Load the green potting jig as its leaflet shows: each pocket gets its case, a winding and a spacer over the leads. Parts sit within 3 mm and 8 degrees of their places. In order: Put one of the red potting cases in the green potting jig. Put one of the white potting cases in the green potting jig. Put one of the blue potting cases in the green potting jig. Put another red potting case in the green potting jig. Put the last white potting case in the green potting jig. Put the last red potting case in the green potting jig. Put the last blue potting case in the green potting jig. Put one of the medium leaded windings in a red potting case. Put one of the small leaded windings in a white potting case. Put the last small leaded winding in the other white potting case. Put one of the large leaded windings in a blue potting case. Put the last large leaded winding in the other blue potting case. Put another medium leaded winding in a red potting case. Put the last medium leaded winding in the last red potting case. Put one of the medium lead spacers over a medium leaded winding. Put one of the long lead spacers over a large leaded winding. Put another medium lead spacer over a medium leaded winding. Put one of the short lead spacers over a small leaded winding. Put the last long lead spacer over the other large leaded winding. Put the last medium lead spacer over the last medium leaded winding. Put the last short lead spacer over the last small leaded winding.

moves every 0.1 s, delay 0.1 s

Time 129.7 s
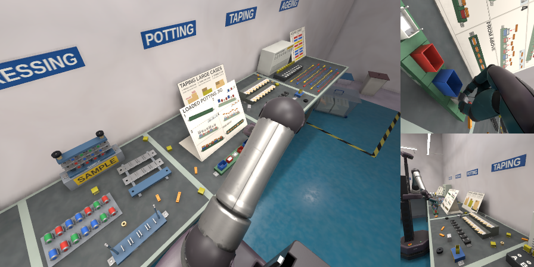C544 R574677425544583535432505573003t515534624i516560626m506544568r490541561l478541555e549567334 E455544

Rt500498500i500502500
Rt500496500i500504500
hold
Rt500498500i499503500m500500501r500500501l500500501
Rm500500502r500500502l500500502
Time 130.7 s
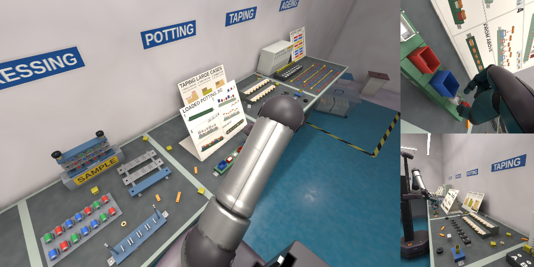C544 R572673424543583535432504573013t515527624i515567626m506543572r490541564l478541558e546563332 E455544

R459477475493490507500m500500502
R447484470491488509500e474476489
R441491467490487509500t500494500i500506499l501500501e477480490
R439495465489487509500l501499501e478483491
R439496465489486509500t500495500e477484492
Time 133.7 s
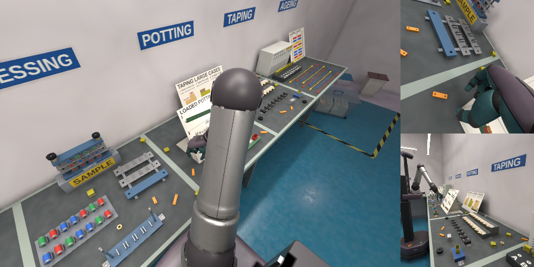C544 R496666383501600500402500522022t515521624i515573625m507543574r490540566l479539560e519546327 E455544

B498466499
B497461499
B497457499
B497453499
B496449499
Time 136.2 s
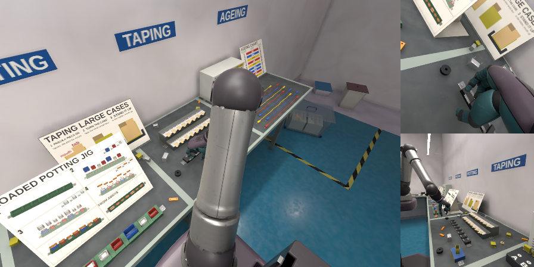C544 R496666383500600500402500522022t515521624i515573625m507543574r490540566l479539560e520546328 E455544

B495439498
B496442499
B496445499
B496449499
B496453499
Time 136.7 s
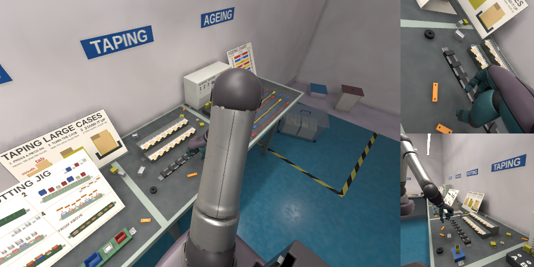C544 R496667382500600500402500522022t515521624i515573625m507543574r490540566l479539560e520546327 E455544

R500499498500500500500 B497457499
B497462499
B498466499
B498471499
B498475499
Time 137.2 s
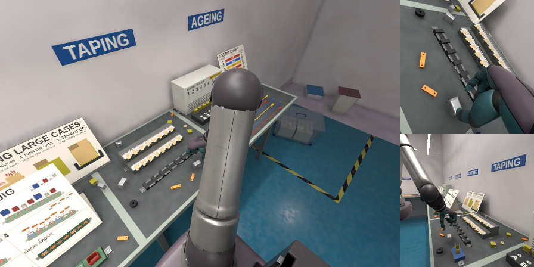C544 R496666382500600500402500522022t515521624i515573625m507543574r490540566l479539560e519546327 E455544

B498480499
B499485500
B500491500
B500496500
hold
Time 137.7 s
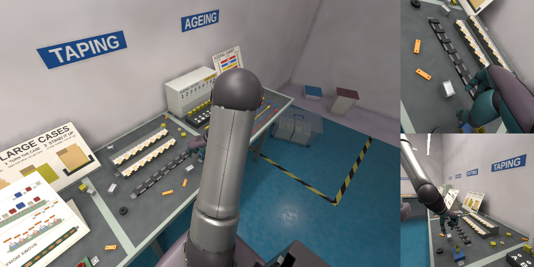C544 R496667382500600500402500522022t515521624i515573625m507543574r490540566l479539560e517546326 E455544

hold
hold
hold
E510502
E533506
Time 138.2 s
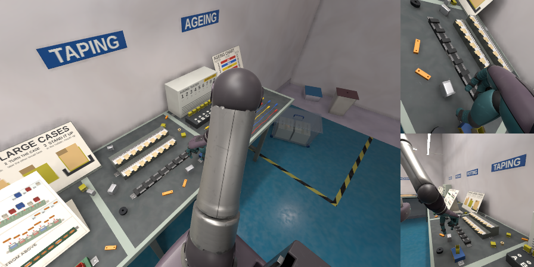C544 R497666383500600500403500523022t515521624i515573625m507543574r490540566l479539560e519546326 E455544

E565513
E598519
E625524
E641527
E644528
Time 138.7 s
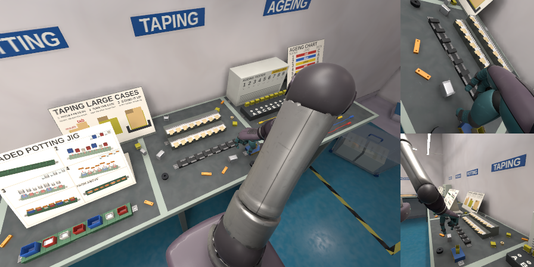C550 R573665365500600500426500568022t515521624i515573625m507543574r490540566l479539560e563544305 E485550

E636527
E615523
E585517
E550510
hold
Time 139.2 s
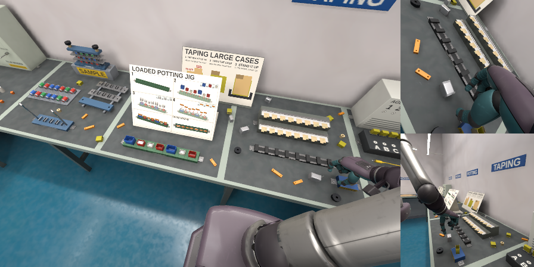C556 R634662305500600500476500597022t515521624i515573625m507543574r490540566l479539560e594542260 E518556

hold
hold
hold
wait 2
R493500504500510500500
R488502507500521500500
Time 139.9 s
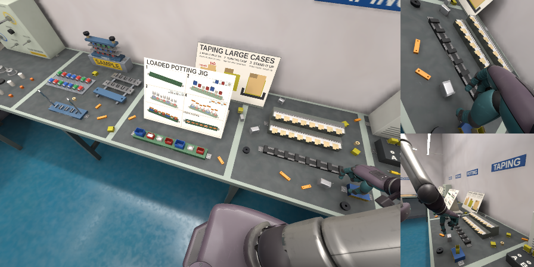C557 R636662301500600500479500598022t515521624i515573625m507543574r490540566l479539560e594541257 E520557

R484503510500529500500
R484503509500533500500
R487504508500534499500
R489505506500533499500
R491507504500527500500e496497493
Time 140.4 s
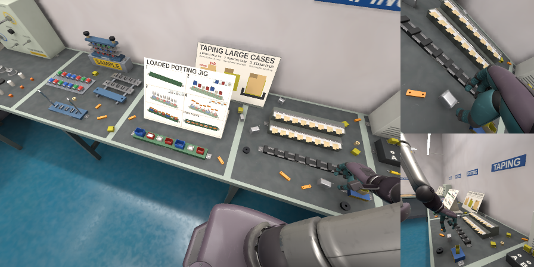C557 R631664306500600500525500597022t515521624i515573625m507543574r490540566l479539560e587537257 E520557

R493507502500519500500
R496506501500510500500
R498503500
hold
hold
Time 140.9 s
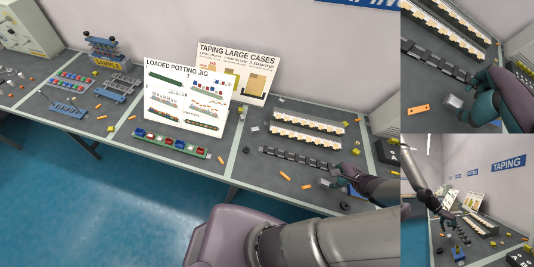C557 R628667307500600500546500589022t515521624i515573625m507543574r490540566l479539560e587537256 E520557

hold
R499506500
R499514500
R500520500
R500521500t500505500i500497500
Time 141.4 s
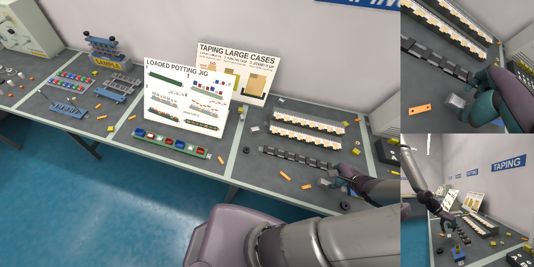C557 R628671307500600500546500589022t515521624i515573625m507543574r490540566l479539560e590539258 E520557

R500519500
R499516500t500505500i500497500
Rt500504500i500497500
R499504499t500504500i500497500
Rt500504500i500497500
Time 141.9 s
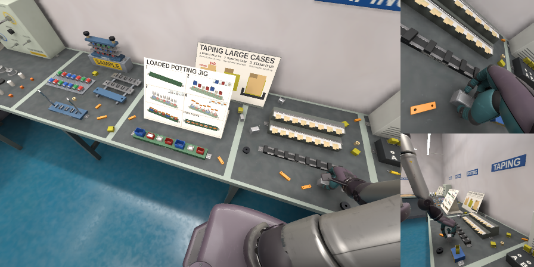C557 R628677307500600500546500589013t515528624i516569625m507543574r490540566l479539560e595543263 E520557

Rt500504500i500497500
Rt500504500i500497500
Rt500500499i499500500
Rt500503499i500497499m500500498r500500499l500501499
R500497500m500500497r500500497l500500498
R499488500t500504499m500500497l500500497
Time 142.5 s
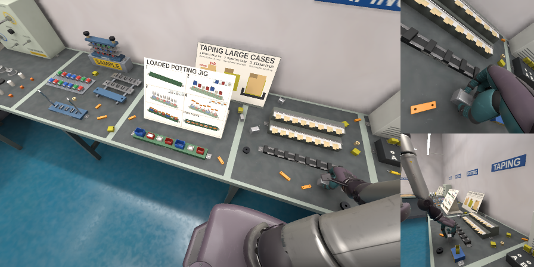C557 R628677307500600500546500589010t515530624i515567625m507543573r490540565l479539559e595543263 E520557

R497476500m500500497r500500497
R488462502m500500497l500501498
R476453506i500497500r499501498
R456461512499499499500l500501499
R441475516499498499500
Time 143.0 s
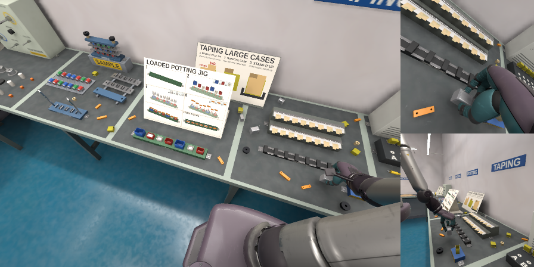C557 R623663309500600500546500589010t515531624i515567625m507543569r490541561l478540556e579533255 E520557

R436490518499498499500
R439497517499498499500
R443500515
R446500514500498499500t500503500i501496499e469495510
R448500514e473497506
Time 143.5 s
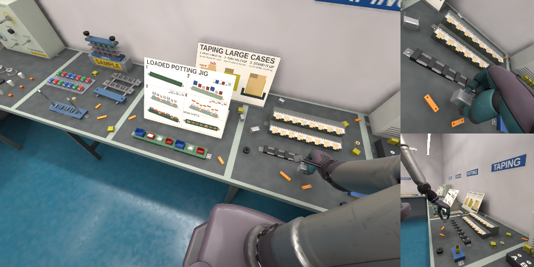C557 R596659316503600498544500590010t515531624i515567625m507543569r490541561l478540555e560528260 E520557

R450500514500499500500e476498505
R450500514499499500500e478498505
R451500514e481499504
R449500514500498499500e482500505
R447500515e482500506
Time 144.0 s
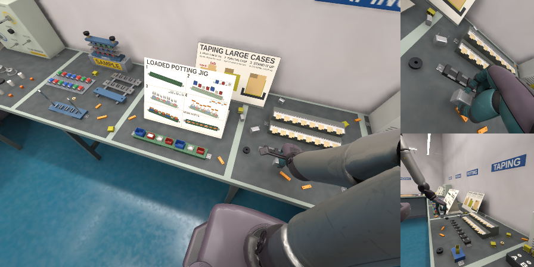C557 R574659323504600498542500591010t515530624i516567625m507543569r490541561l478540555e551527263 E520557

R444499516500498499500e482501508
R439499517499499499500
R433499518499498499500
R428500519
R427500519499498499500
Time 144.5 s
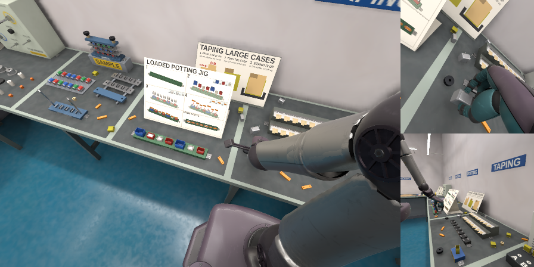C557 R547659332507600497539500592010t515530624i516567625m507543569r490541561l478540555e542529268 E520557

R427500519
R427500519499498499500
R427500519499498499500
R427500520499498499500
R428499520499498499500
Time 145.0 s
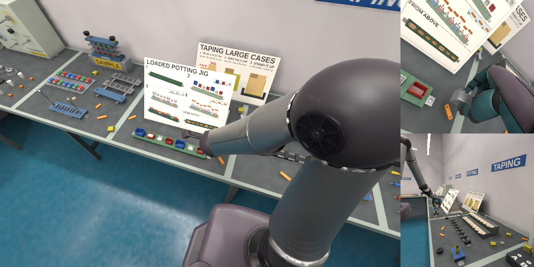C557 R514659341509600496536500593010t515530624i516567625m507543569r490541561l478540555e532534281 E520557

R428499520
R432501518500498500500
R438504517500498500500
R453508512500498499500
R468512508
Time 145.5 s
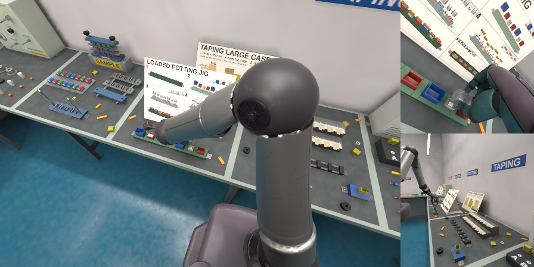C557 R483660350511599495533501594010t515530624i516567625m507543569r490541561l478540555e520544293 E520557

R484510504e484512508
hold
hold
hold
hold
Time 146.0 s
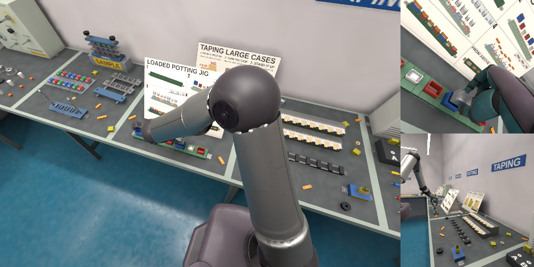C557 R477663352511599495533501595010t515530624i516567625m507543569r490541561l478540555e516546295 E520557

hold
hold
R502498499
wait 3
R500502498500501499500
R500504498500502498500
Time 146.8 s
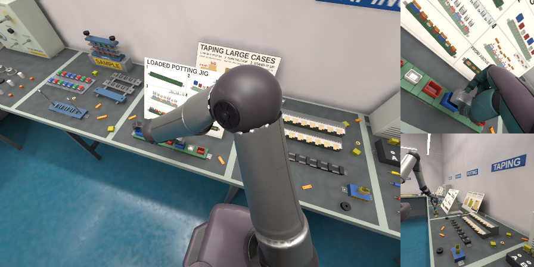C557 R477663352511599495533501594010t515530624i516567625m507543569r490541561l478540555e517546295 E520557

R500505498
R500504499
R499504499
R499504500500500501500
R501505499502500505500t501504499
